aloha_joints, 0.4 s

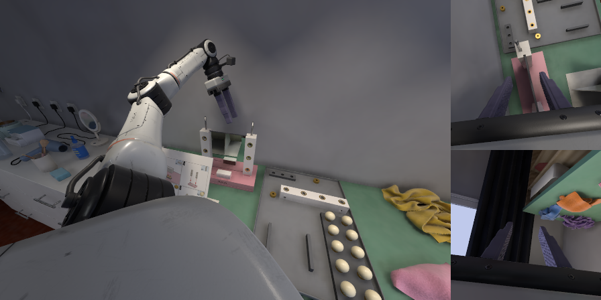R joints 103 56 -113 133 -151 93 -72, 527 -310 234, 78 -38 -50, 44 90 0, 56. L joints 137 80 -114 50 105 -106 107, 399 642 321, 28 -28 -92, -73 -69 -1, 58. Torso joints 398. Base. Head 65 33. Camera 108 80 567, 35 76 -55, 91 -42 0
[2.389, 1.398, -1.983, 0.869, 1.825, -1.844, 1.874, 0.45, 1.803, 0.980, -1.981, 2.319, -2.637, 1.618, -1.262, 0.44, 0.398, 0.000, 0.000, 0.000, 1.135, 0.577]

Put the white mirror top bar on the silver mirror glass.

[2.254, 1.359, -1.920, 1.000, 2.007, -1.660, 1.880, 0.45, 1.803, 0.981, -1.980, 2.319, -2.637, 1.617, -1.263, 0.44, 0.398, 0.000, 0.000, 0.000, 1.133, 0.577]
